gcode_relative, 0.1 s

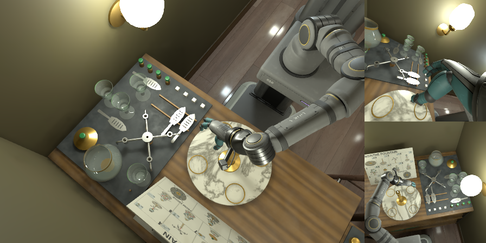R 530 -87 248, 15 -14 -98, -40 -91 7, 60, tips 12 3 104, 20 75 105, 5 76 105. Base. Camera 770 -11 1044, -27 -21 -94, -61 79 0

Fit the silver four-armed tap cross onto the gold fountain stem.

G91 G1 X5.6 Y-19.6 Z-12.3 A-0.5 B-0.9 C2.5 S60.0
